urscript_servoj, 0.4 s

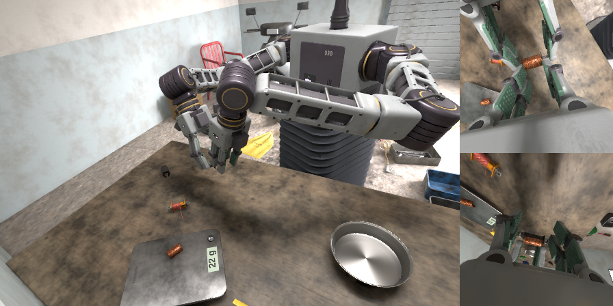R joints 82 -5 -55 44 -98 90 124, 685 147 1026, -8 49 -87, -98 -18 -1, 61. L joints 85 42 -67 78 -83 93 -42, 675 199 1045, 6 -36 -93, -98 -18 1, 32. Torso joints 286. Camera 889 673 1415, -37 -74 -56, -85 51 -11
servoj([1.4243, -0.0837, -0.9569, 0.7695, -1.7112, 1.5786, 2.1722]) # right
rq_move(117) # right
servoj([1.4777, 0.7296, -1.1743, 1.3675, -1.4530, 1.6167, -0.7361]) # left
rq_move(182) # left
set_torso([0.286])

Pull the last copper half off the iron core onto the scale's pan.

servoj([1.4195, -0.0817, -0.9693, 0.7638, -1.7233, 1.5835, 2.1720]) # right
rq_move(129) # right
servoj([1.4835, 0.7424, -1.1603, 1.3769, -1.4425, 1.6186, -0.7322]) # left
rq_move(203) # left
